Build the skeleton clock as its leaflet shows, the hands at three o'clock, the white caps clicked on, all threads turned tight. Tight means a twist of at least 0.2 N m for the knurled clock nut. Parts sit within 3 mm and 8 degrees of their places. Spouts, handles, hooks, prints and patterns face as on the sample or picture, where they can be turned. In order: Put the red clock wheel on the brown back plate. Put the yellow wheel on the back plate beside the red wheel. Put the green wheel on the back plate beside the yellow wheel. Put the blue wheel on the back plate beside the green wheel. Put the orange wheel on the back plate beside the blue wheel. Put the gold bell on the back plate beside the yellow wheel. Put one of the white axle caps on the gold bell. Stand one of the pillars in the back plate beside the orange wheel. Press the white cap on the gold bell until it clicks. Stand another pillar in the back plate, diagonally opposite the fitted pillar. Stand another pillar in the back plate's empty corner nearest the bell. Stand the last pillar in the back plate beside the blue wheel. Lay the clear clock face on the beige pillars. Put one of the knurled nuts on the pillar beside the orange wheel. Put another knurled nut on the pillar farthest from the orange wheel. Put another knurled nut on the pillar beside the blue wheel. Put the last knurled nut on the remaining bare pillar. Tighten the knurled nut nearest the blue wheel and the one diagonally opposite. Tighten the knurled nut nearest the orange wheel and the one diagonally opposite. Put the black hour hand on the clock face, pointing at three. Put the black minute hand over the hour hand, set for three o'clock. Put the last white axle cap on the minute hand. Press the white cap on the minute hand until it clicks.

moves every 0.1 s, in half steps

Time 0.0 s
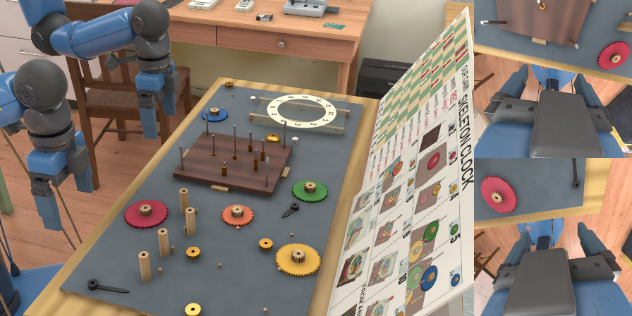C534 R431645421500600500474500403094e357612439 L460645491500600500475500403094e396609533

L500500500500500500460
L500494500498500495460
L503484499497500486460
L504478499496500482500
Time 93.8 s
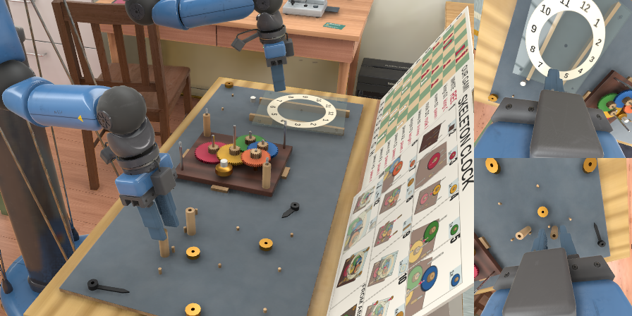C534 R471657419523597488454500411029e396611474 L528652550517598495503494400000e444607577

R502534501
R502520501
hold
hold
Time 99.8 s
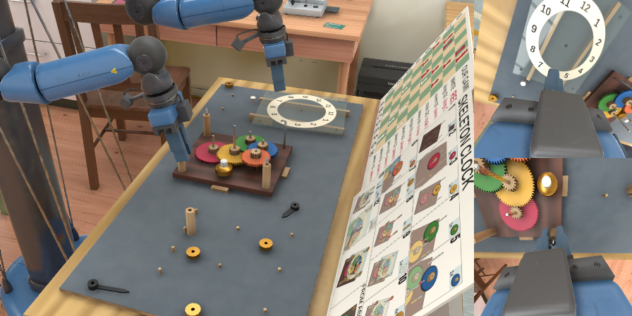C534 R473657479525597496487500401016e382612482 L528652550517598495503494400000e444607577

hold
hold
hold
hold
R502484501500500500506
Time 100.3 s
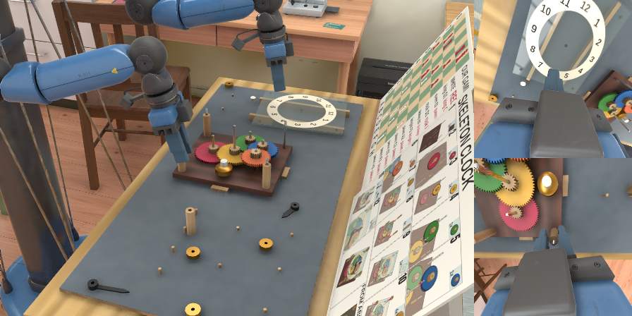C534 R473657480525597496487500401023e382612482 L528652550517598495503494400000e444607577

R503462499
R506442489501502503500
R509432476501504504500
R515448448502506507500
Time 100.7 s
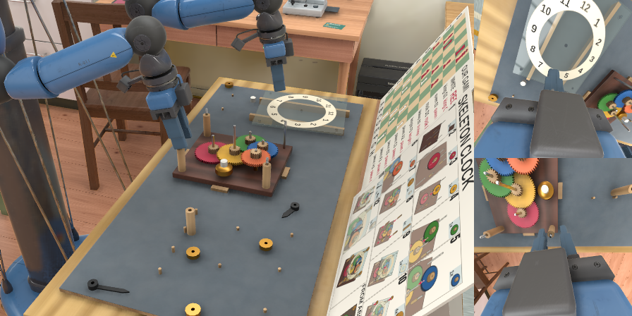C534 R474645476524597496485500401029e386612482 L528652550517598495503494400000e444607577

R519476419501508509500
R521502406501508509500
R522518404502508507500
R520526405502508507500
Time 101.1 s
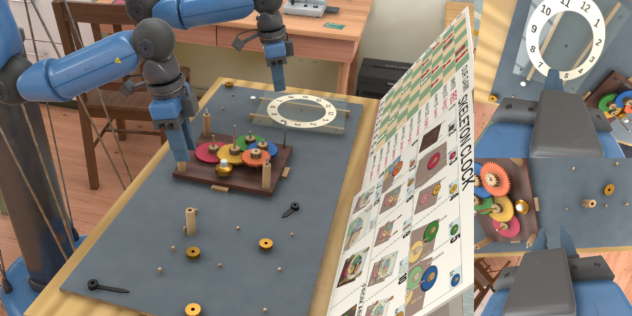C534 R477643457518598497479501402029e396611479 L528652550517598495503494400000e444607577

R519530407499508508500
R521530414499508508500
R518530426500508506500
R512528449500506506500
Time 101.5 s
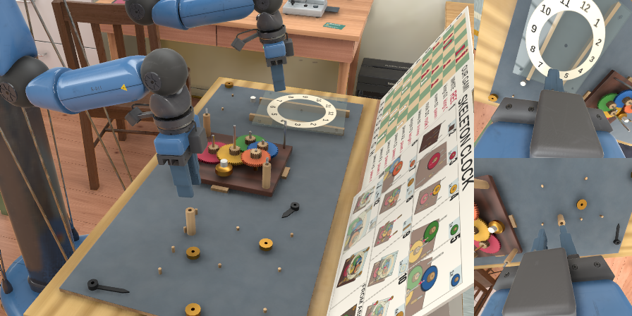C534 R481649437512599498473501404029e405609473 L528652550517598495503494400000e444607577

R506526477500506506500
R505520493499506504500
R502514501
R501508503499500502500
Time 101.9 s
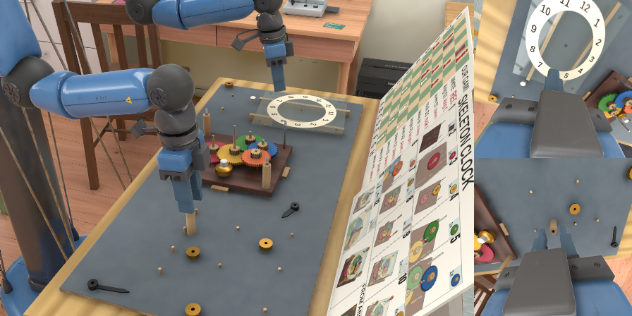C534 R481653434509600497470500405029e407608471 L528652550517598495503494400000e444607577

hold
hold
hold
R503522503
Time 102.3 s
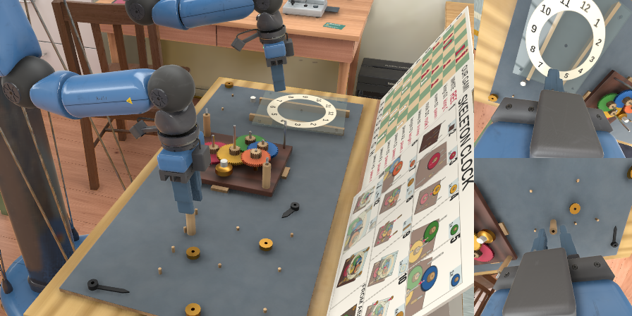C534 R481653434508600497470500405029e407608471 L528652550517598495503494400000e444607577

R503542503
R504544501
R504534501
R504520501
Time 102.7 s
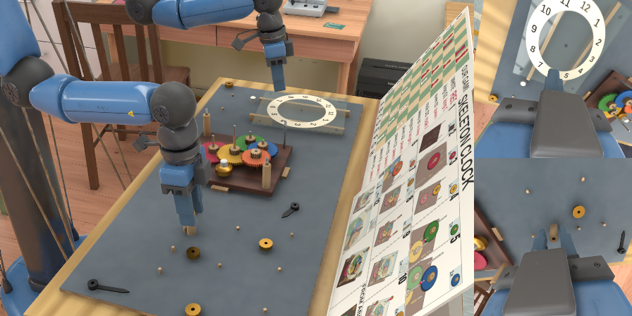C534 R481661434508600497470500405029e406608472 L528652550517598495503494400000e444607577

hold
hold
R502502501
R502502501500500500471
hold
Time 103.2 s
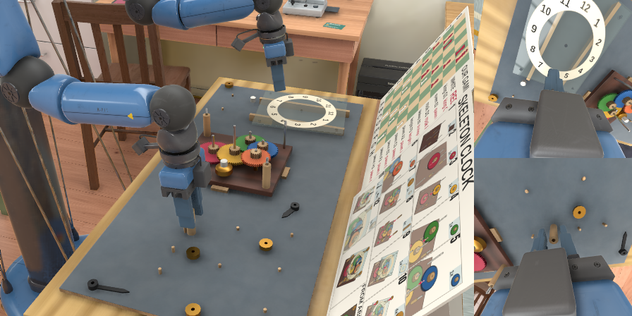C534 R481662434508600497470500405029e406609472 L528652550517598495503494400000e444607577

hold
hold
hold
hold
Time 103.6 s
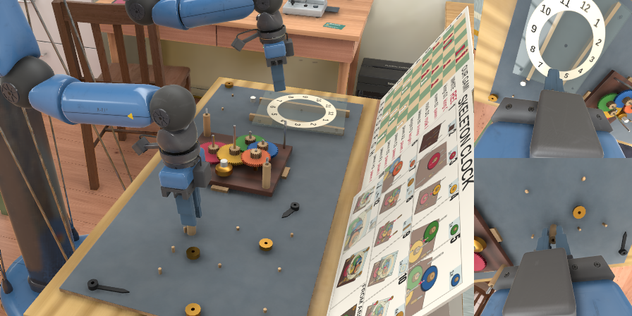C534 R481662434508600497470500405015e406609472 L528652550517598495503494400000e444607577

hold
hold
R503482503
R507460509500496500500
R524452532500492500500
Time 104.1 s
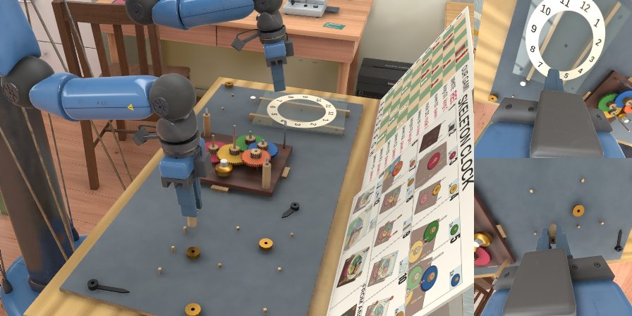C534 R482656435509600497472500404015e407608472 L528652550517598495503494400000e444607577

R544452561499490502500
R557462578499490502500
R562472586502490501500
R564478589502488501500
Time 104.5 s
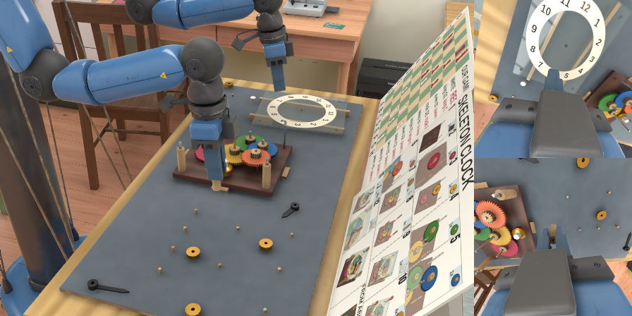C534 R494647453508600498480500402015e415606474 L528652550517598495503494400000e444607577

R564480589500488500500
R564480589500490500500
R564478589502490501500
R564478589502488501500
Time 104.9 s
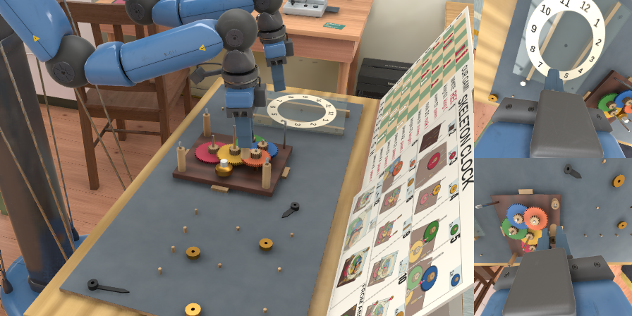C534 R508642472508600499488500401015e426601479 L528652550517598495503494400000e444607577

R564480589501488498500
R565480590501490498500
R564480589500490500500
R562480586500488500500
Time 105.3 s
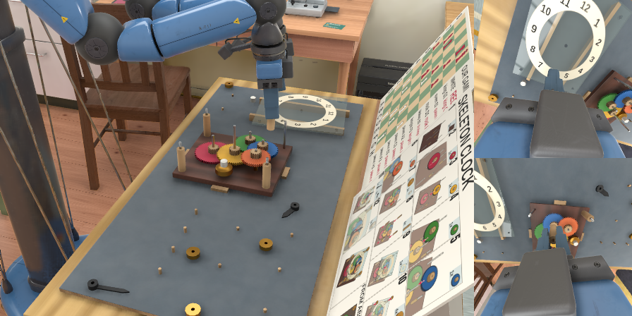C534 R522636492508600499497499400015e439593486 L528652550517598495503494400000e444607577

R557486578500488500500
R542502555503490499500
R523518530503492499500
R511522510
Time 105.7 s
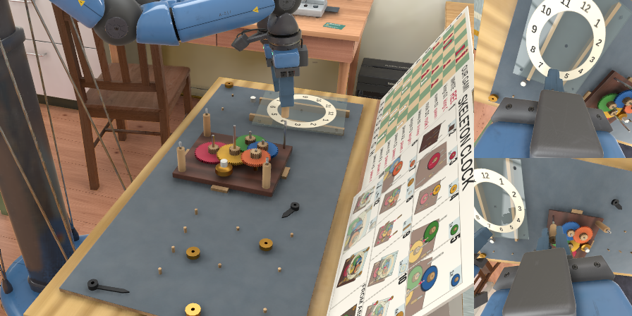C534 R529637502509600500504500400015e447586492 L528653550517598495503494400000e444607577

R508516503500498500500
R504510499
hold
R506506502
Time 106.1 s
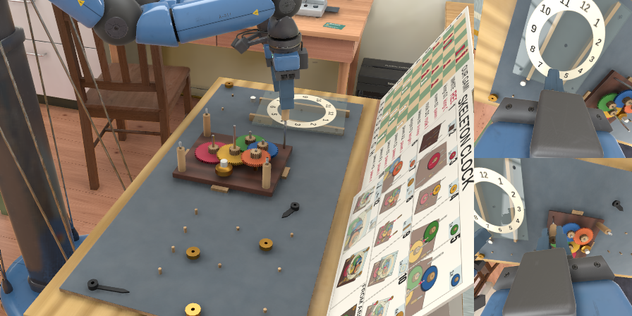C534 R528638502509600500505500400015e447586492 L528652550517598495503494400000e444607577

hold
hold
R504512501499500496500
R502518501501500492500
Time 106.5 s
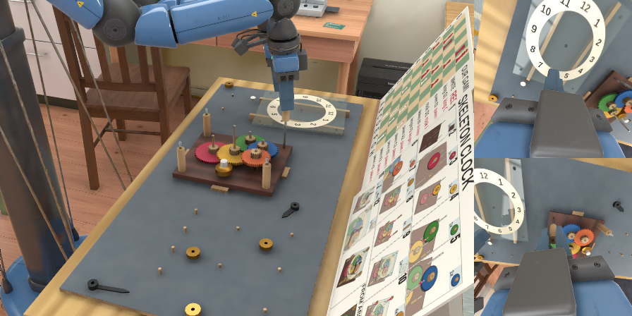C534 R528639502511599500505500400015e446586492 L528652550517598495503494400000e444607577

R502522501501500492500
R502522501
R504518501501500498500
R504516501
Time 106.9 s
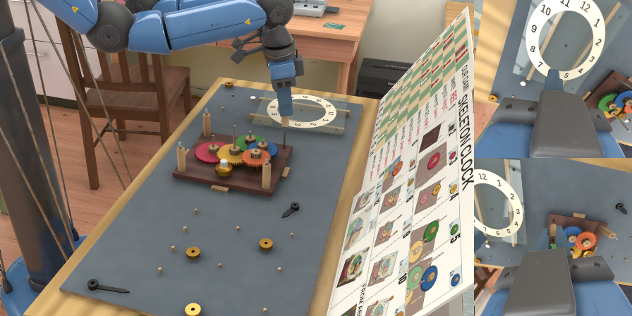C534 R528642502515599501505500400015e443589491 L528652550517598495503494400000e444607577

R506514502499500508500
R508512503498500512500
R508508503499500508500
hold
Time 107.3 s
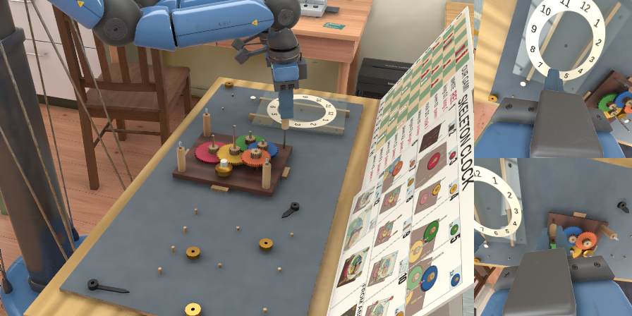C534 R529644502509600500505500400015e447586492 L528652550517598495503494400000e444607577

hold
hold
hold
hold
R508506501
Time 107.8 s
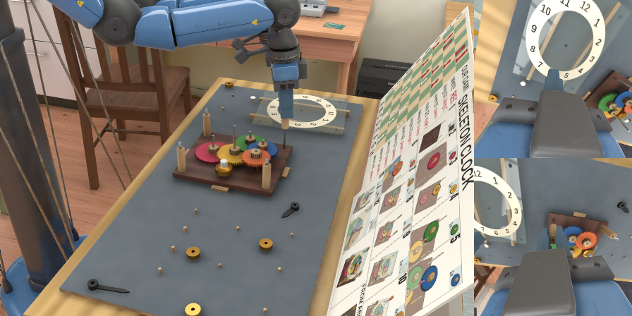C534 R529643502509600500505500400015e447586492 L528652550517598495503494400000e444607577

hold
hold
hold
R506524502
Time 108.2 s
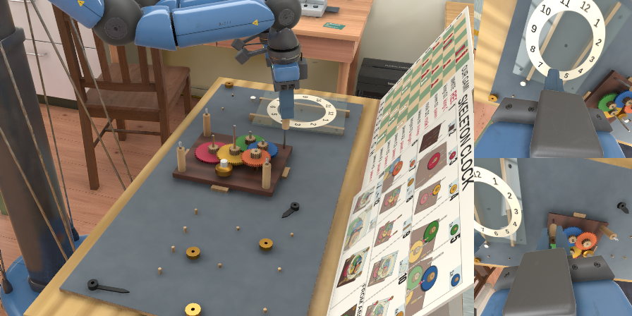C534 R529644502509600501505500400015e447586492 L528652550517598495503494400000e444607577

R508544503
R508558503
R508562503
R506550502
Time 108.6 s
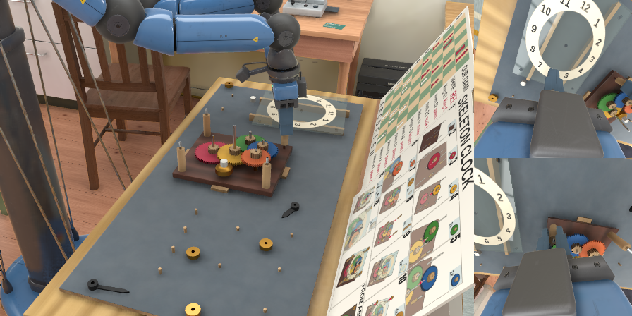C534 R529656502509600500505500400015e448585492 L528652550517598495503494400000e444607577

R506532500
hold
R508508503
hold
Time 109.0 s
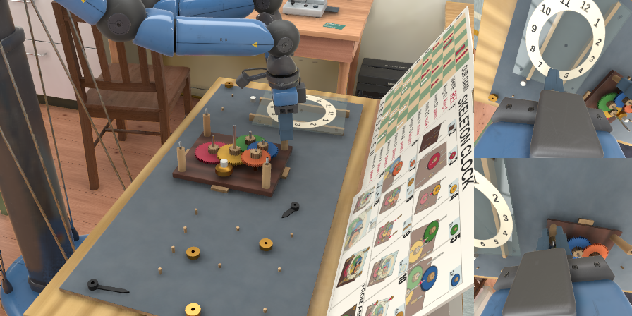C534 R529658502509600500505500400015e449584492 L528652550517598495503494400000e444607577

hold
R506508502499500502510
R506508502499500502507
hold
hold
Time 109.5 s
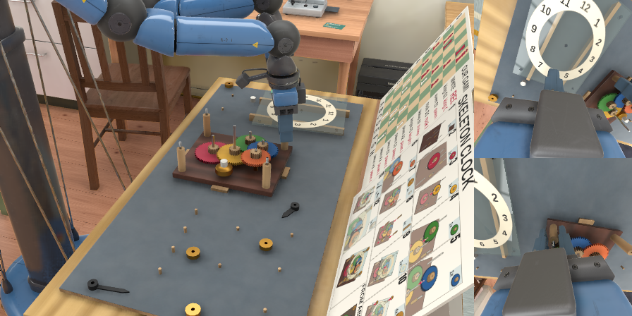C534 R529658502509600500505500400022e449584492 L528652550517598495503494400000e444607577

hold
hold
R508488503
R508468503
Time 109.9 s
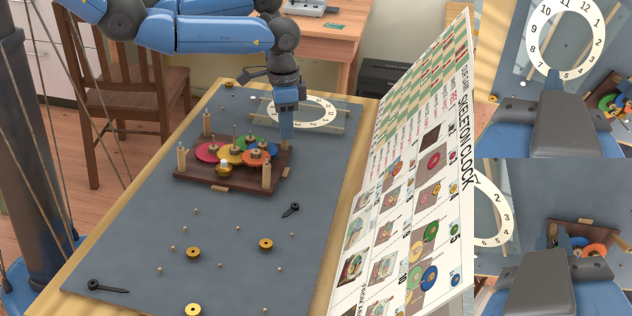C534 R529655502509600500505500400022e449584492 L528652550517598495503494400000e444607577

R506454502
R504452501
R504472501
R506494502
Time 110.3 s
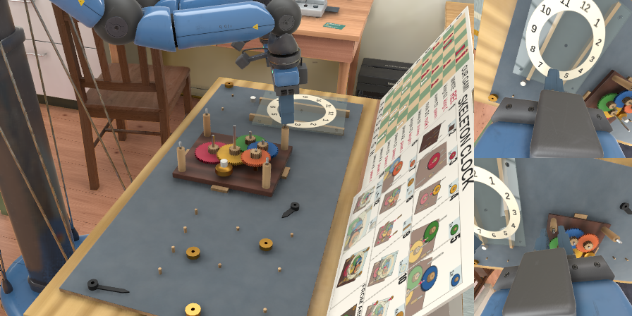C534 R529646502509600500505500400022e447585492 L528652550517598495503494400000e444607577

hold
hold
R511494510502506494478 L509496510502504505500
R517484523505512487500 L520490520504508508500
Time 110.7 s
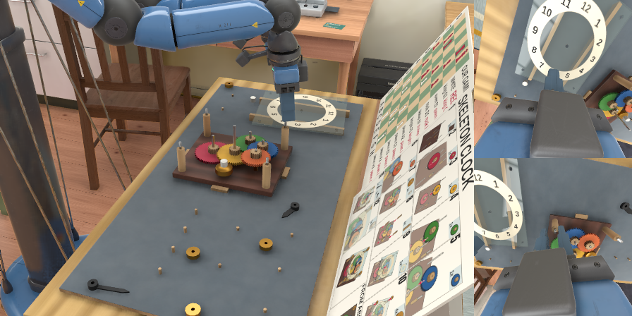C534 R530645503512599501501501400022e447586492 L529651552515599496501496400000e445607577

R525490547507514486500 L538502535504512508500
R531504567507514486500 L550518550504514508500
R532536565508516484500 L561528560504514508500
R530566551508516484500 L564532564504512508500
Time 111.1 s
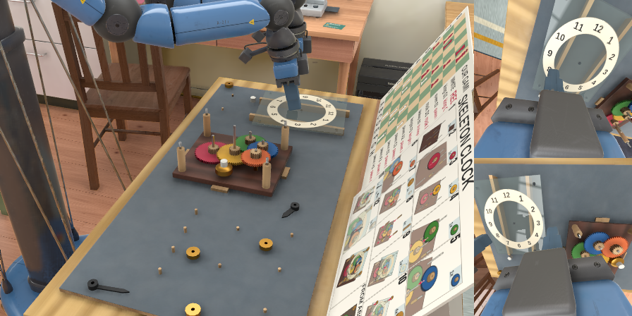C534 R535648516524597505490507401000e446586496 L540655563509600497491498400000e457602578

R521576529510514484500 L556530556504512508500
R515568512510514484500 L546528544504514508500
R508552501510514484500 L530526528504514508500
R506534500509514486500 L514524514502512507500
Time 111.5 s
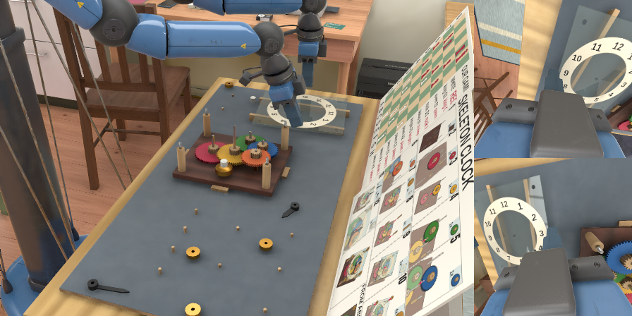C534 R537660518536593508481516403000e443588497 L548660571502600499481499402000e469595580

R508522501508508490500 L506520506501508504500
R508516503 L505514504
R506510502500502500500 L506510502
R506508502500502500500
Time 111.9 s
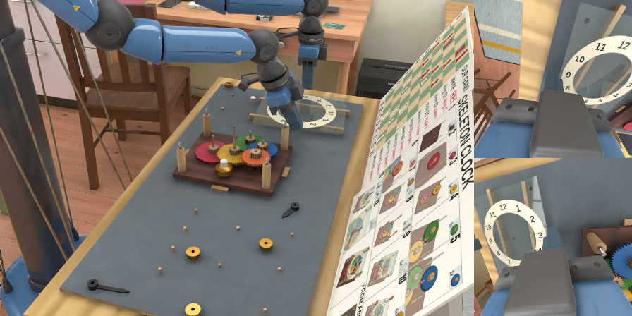C534 R537662518539592509478519404000e441590496 L548662571501600499479499402000e471593581

L504506499
R506506502
R506506502 L504506499
R505516504 L504516499502502501500
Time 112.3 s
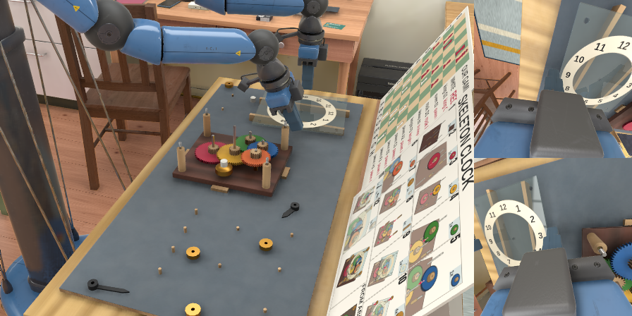C534 R537662518539591509479519404000e441590496 L548662571501600499479500402000e471593580

R507524505 L504524499
R508528503 L506528500500500500500
R509528503 L506528500
R508522507 L505520498
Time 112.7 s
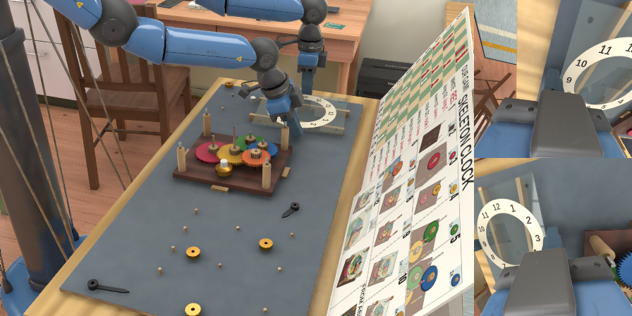C534 R537667519539592509478519404000e443588497 L548667571501600500478500402000e472593580

R509512512 L503510492
R510506514 L502506490
R508506513 L502506490
R509506512
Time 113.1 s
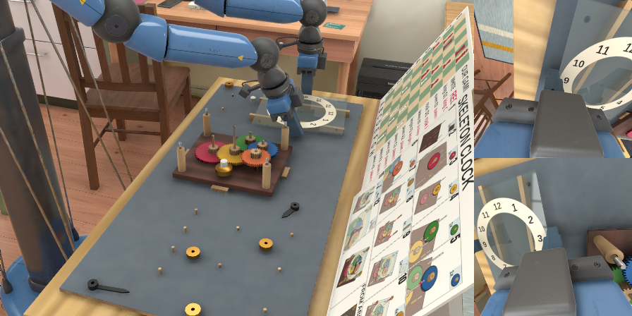C534 R538667520539592509478518404000e445587498 L548667569501600501479501402000e472593579

hold
hold
R499492502 L494492487493502502500
R488476493500500500500 L484478479489502502500
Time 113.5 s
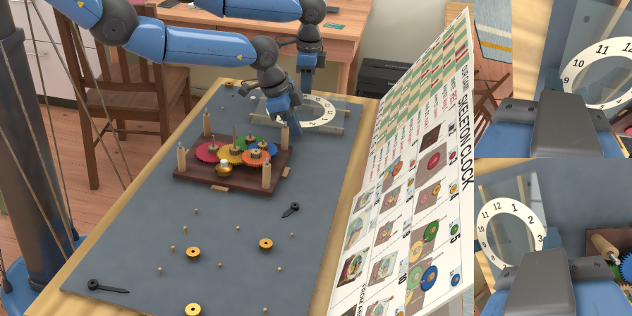C534 R537666519539592508478518404000e443588497 L547665568501600498478498402000e471594579

R472456483498500499500 L471458468484502503500
R459440472496502501500 L460442458482502504500
R451434465496502501500 L453438449479502505500
R450436461496502499500 L452442444477502504500
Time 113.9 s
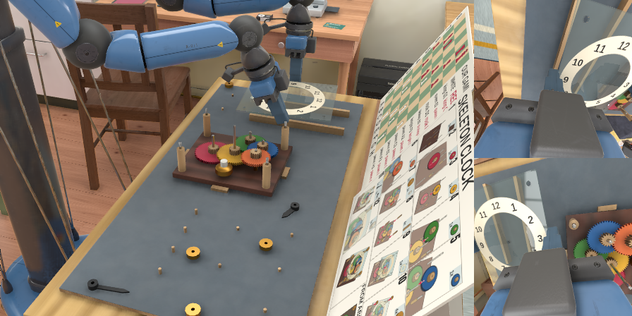C534 R527652511539592504477514404000e430599493 L537652560498599485477485404000e462599580

R457448461496502501500 L458452446482504504500
R462460463496502501500 L463462448486504503500
R468470465 L469472450488502504500
R470476466497502501500 L470478453488502504500
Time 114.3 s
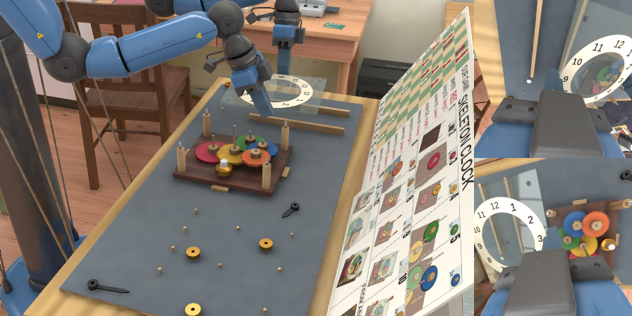C534 R517643501539592500475511404000e421604489 L529644550496597476476476406000e456602579

R470480466497502501500 L472482454
R470486466497502501500 L474486454495502502500
R472490464498502499500 L475490453496504501500
R474492465498502499500 L475494451498504499500
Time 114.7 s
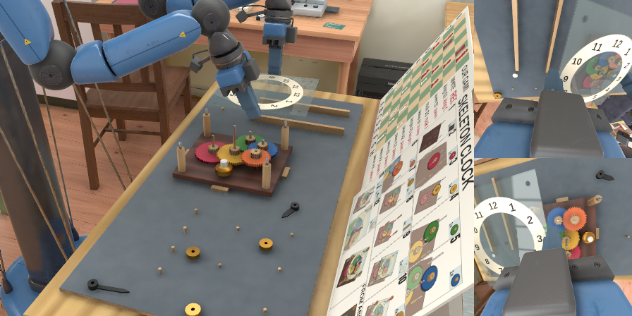C534 R510640492538592497473508404000e415607486 L523640541496597474474474407000e453604577

R472496464497502501500 L475498451500502500500
R473500463497502501500 L474500448502502501500
R471504457497502501500 L473504446506502500500
R470506455497500501500 L471506440510502497500
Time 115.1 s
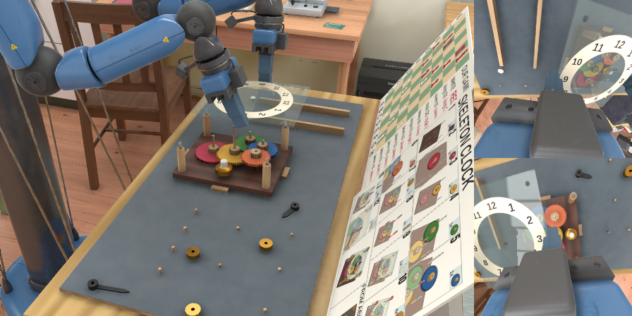C534 R503640482537593493471505404000e408609484 L516640530496598480472479406000e450605573

R465512449497500503500 L468510435516502497500
R464516447497502503500 L467516433520502497500
R468518452497502503500 L471518440521502495500
R477518464497500503500 L478516449517502495500
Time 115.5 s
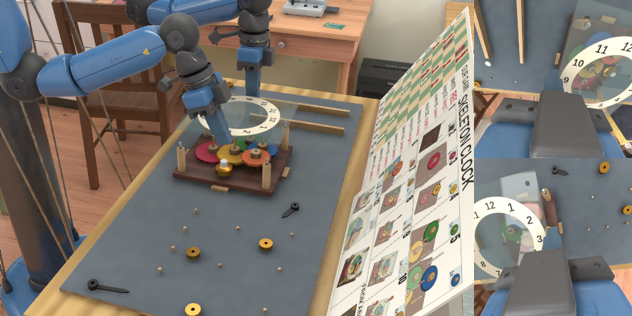C534 R495643469535593489470500405000e401610482 L509643518500600496470497405000e447604566

R488514481 L485510465510502497500
R498506495 L492506480504502499500
R501502504 L498504489500500500500
R503502510
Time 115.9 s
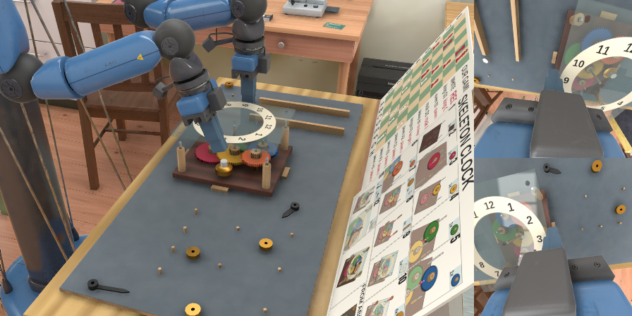C534 R493644466534593488470499405000e399611481 L508644515501600501470502405000e447604563

hold
hold
hold
R505516510 L502516494
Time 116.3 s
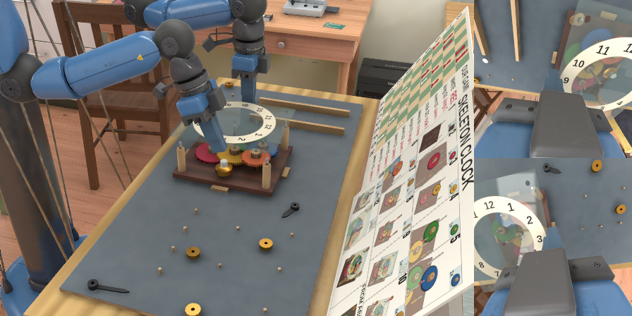C534 R493644466534593488470499405000e399611481 L508645515501600501470502405000e447604563

R505530510 L502530494
R503534510 L500534494
R503530510 L500530494
R505526510 L500526494
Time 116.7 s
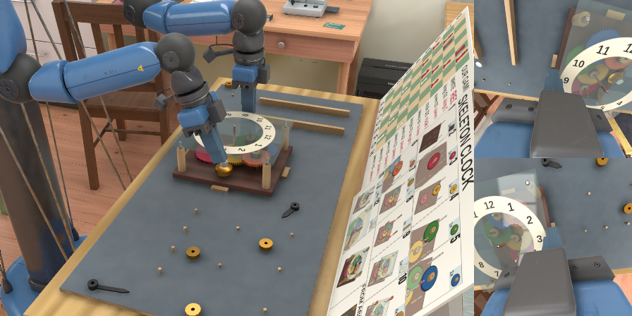C534 R493651466534593488470499405000e397611481 L508651515501600501470502405000e446604563

R505522510 L501524492
R505514508 L503514492
R505506510
R505502510
hold
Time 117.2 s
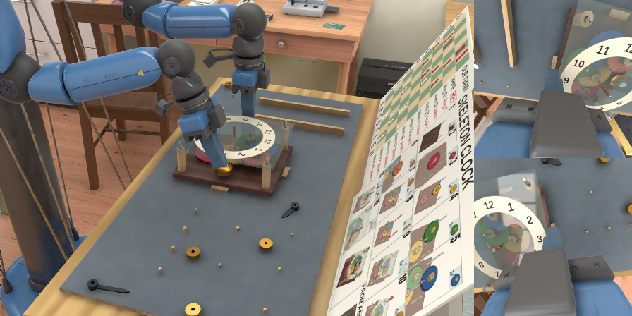C534 R493653466534593488469499405000e397611481 L508653515501600501470502405000e446604564

R504502508 L502502494
R501502498 L503502503
R499500491 L507502511
R499500491 L509502512
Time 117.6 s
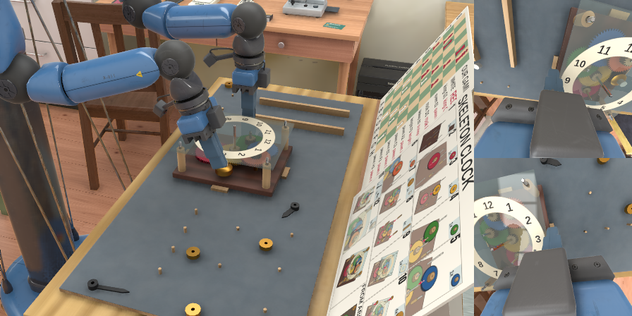C534 R493653465534593489470500405000e397611481 L508653516501600500470501405000e445605564

L504502506
hold
hold
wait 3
R501502503
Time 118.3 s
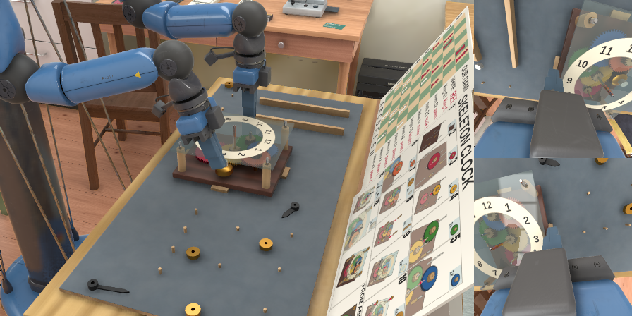C534 R493653464535593489470500405000e396611481 L508653517501600500470500405000e445605565

hold
R502504501
hold
hold
R510492491501502503537 L502492513500498500537
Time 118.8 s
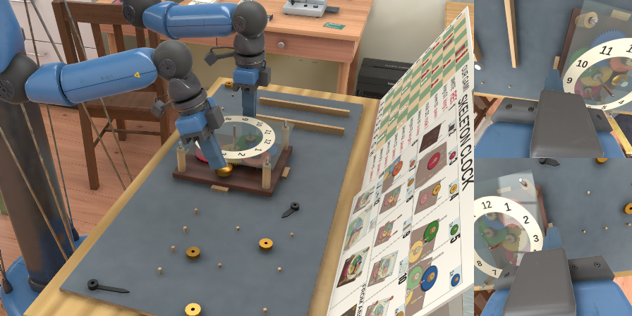C534 R492653464535593489470500405000e396611481 L508653517501600500470500405000e445605565

R517484476500502506500 L497482531501494498500
R532496454502500507500 L492494559501490498500
R545516433504500508500 L488510587499488497500
R554522422503500510500 L485518601499488497500
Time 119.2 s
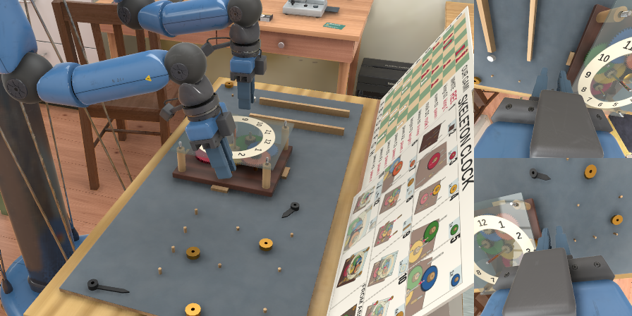C534 R498652454530595491469501405022e406609478 L506651529503600500477500403030e439608571

R555524418501500509500 L482520602501488498500
R556524416502500507500 L482520602501488498500
R554524415502500507500 L482520604501490498500
R550526420501500509500 L483520605501490498500
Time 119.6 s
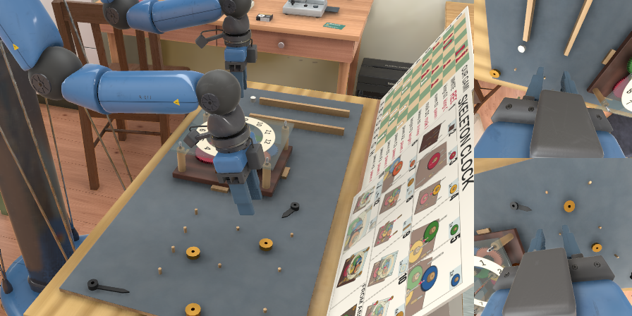C534 R510657435524597493470500405037e423602468 L502655552505600500485500401037e427611581

R547526430501500509500 L483520605501488498500
R532526454502500507500 L482520602501488498500
R516526478502500507500 L482520602501488498500
R508522495 L483520600501488498500
